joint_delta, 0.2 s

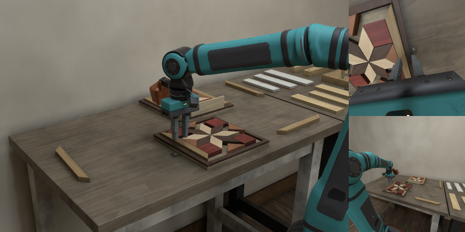R joints -26 -17 122 0 75 21, 433 180 61, 0 0 -100, -9 100 0, 26. Base. Camera -562 841 615, 78 -50 -38, -54 -84 0

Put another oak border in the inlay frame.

R438550453500498569498 B500500500
